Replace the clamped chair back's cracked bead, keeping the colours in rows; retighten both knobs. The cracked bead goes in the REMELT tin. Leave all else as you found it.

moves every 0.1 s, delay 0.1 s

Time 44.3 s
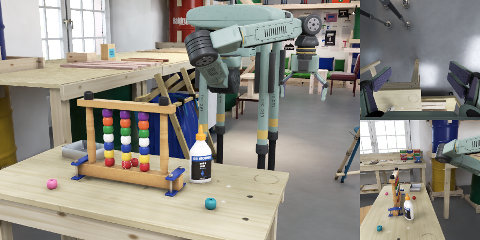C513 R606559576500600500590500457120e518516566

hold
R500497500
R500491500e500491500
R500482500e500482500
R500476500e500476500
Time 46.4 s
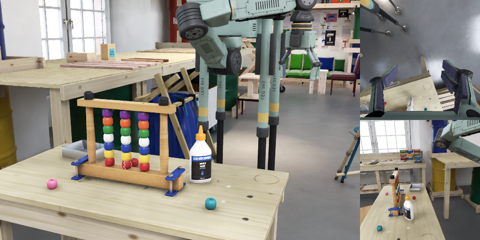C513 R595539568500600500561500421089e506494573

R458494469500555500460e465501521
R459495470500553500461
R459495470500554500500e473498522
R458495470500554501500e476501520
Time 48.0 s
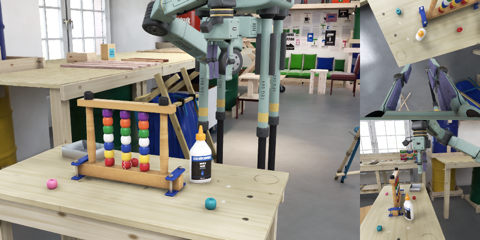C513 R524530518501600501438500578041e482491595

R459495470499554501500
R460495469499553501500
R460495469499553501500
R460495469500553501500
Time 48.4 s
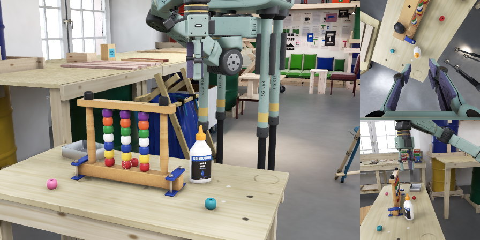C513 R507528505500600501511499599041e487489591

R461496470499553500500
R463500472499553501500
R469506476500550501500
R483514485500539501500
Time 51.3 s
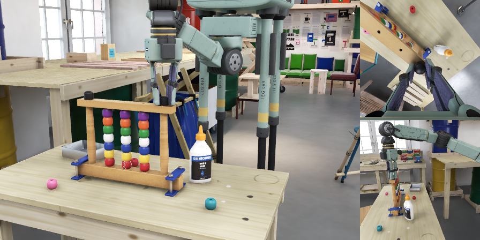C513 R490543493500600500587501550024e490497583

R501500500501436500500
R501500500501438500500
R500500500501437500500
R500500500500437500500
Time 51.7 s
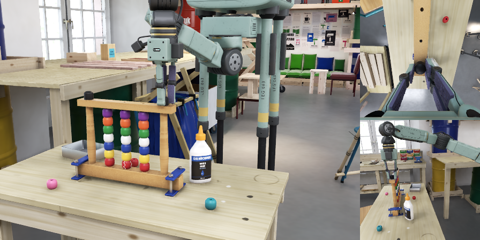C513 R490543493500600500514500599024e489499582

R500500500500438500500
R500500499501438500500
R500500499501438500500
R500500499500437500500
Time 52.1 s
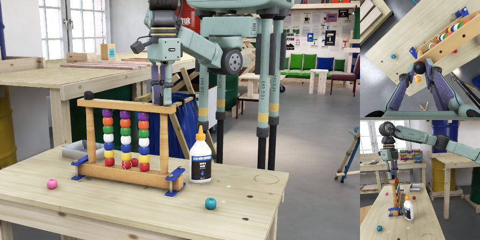C513 R490543493500600500431500573024e489501582

R500500498500438500500
R500500498499438500500
R501500498499439500500
R501500498499439500500
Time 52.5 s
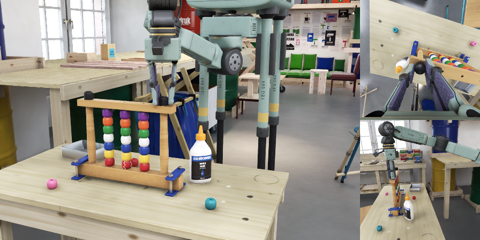C513 R490543494500600500400500492024e488503581

R501500498499438500500
R501500498499438500500
R502500498499436500500
R502500498499437500500
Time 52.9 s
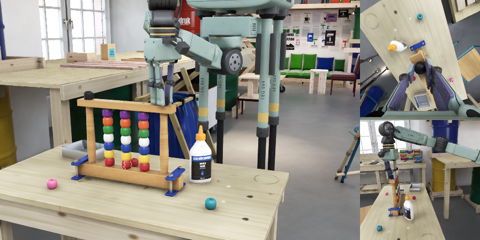C513 R489543494500600501444500417024e488504581

R502500498499438500500
R502500498500437499500
R502499499500437499500
R503499499500437499500
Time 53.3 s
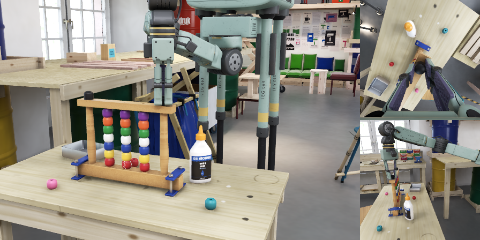C513 R489543493500600501529501404024e488506580

R503498499499438500500
R503497500499437499500
R502497500500441499500
R502497500500463499500
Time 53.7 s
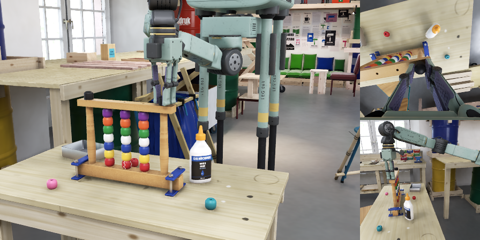C513 R489543493499600500593500462024e488507580

R502497500500485499500
hold
hold
R502497500500500499510
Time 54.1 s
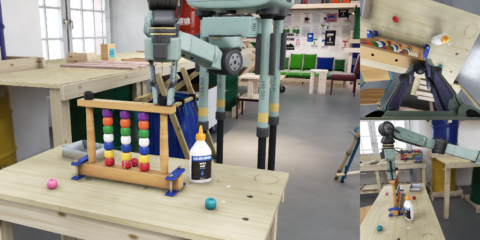C513 R489543493500600500599500485024e488507580

hold
hold
R501499500500501500500
R500500500500505500500
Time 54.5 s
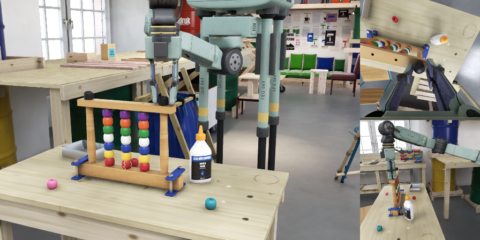C513 R490542493500600500599500485034e488506580

R499500500500525500500
R499500500500548500500
R500501500500560500500
R500501500500562500500
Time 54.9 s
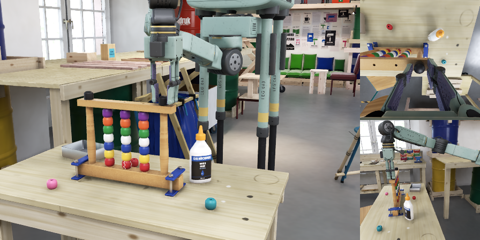C513 R490542493500600500582500443034e488506580

R500500500500562500500
R499500500500563500500
R500500500500562500500
R500500500500561500500
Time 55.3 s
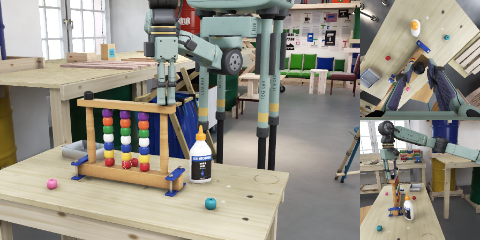C513 R490542493500600500495500400034e488505580

R500500500500562500500
R500500500500562500500
R500500500500562500500
R500501500500563500500
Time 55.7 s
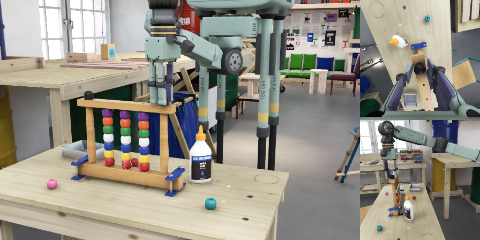C513 R490542493500600500426500433034e489503580

R500500500499561500500
R500500500499563500500
R500500500500562500500
R500500500500562500500
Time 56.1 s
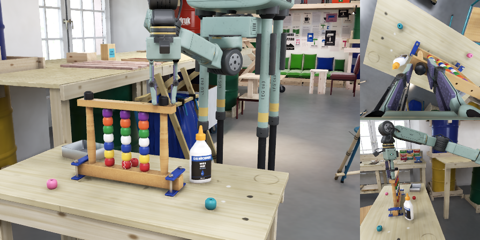C513 R490542493500600500401500515034e489502581

R500500500500562500500
R500500500500562500500
R500500500500562500500
R500501500500562500500
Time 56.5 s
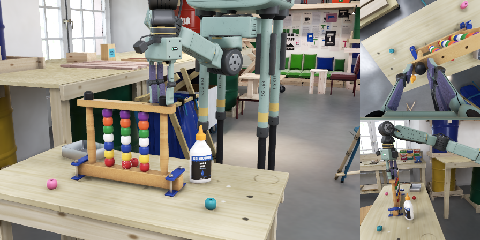C513 R490543493500600500451500587034e489500581

R500501500500561500500
R500500500500562500500
R500500500500562500500
R500500500500562500500
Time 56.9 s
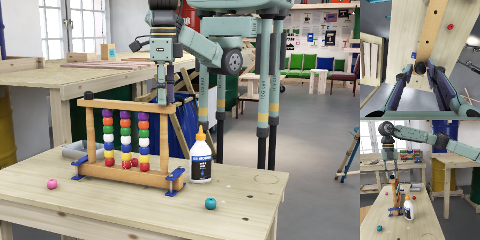C513 R490543493500600500546500589034e490498582

R500500500500563500500
R500500500500558500466
R500500500500536500500
R500500500500515500500
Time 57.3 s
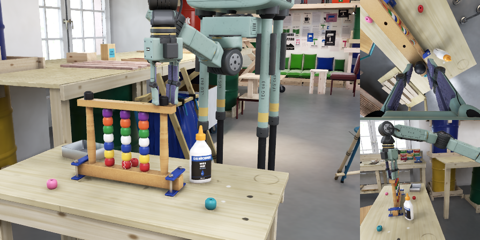C513 R490543493500600500593500536030e491496582

hold
hold
hold
hold
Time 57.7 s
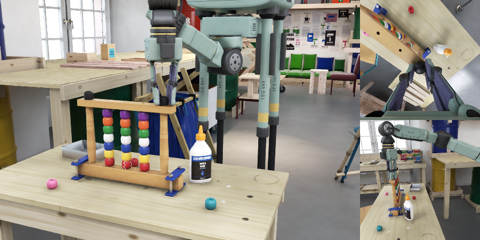C513 R490543493500600500595500530024e491496582

hold
R500500501500496500500
R500500501500475500500
R500500500500452500500
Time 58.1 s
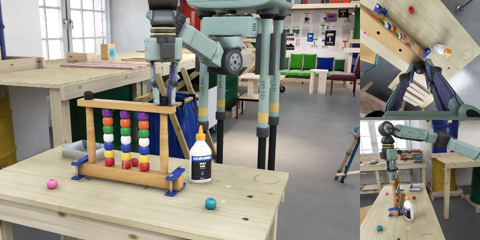C513 R490543493500600500594500535024e491496582

R500500500500440500500
R500500500500437500500
R499500500500439500500
R499500500500437500500
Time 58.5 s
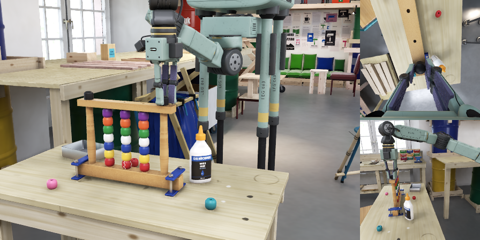C513 R490543493500600500536500593024e490499582

R499500499500437500500
R499500499500437500500
R499500499500437500500
R499500498500439500500
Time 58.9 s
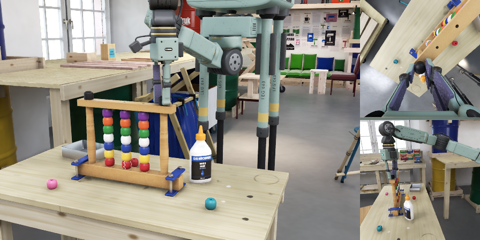C513 R490543493500600500449500586024e489501582

R499500498500439500500
R499500498499437500500
R500500497499438500500
R500500497499439500500
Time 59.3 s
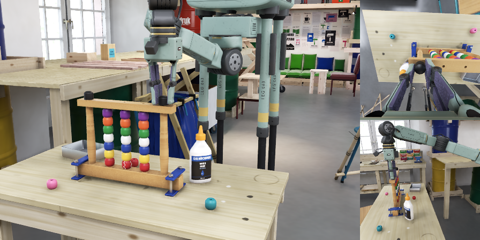C513 R490543494500600501401500515024e488503581

R500500497499438499500
R501500497499437499500
R501500497499437499500
R501500497499437499500
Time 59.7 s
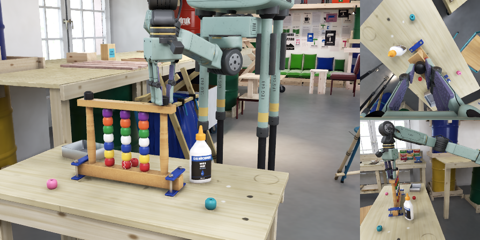C513 R489543494499600501427500431024e488504581

R502500498500439499500
R502500498500438499500
R502500498500437499500
R502500499500438499500
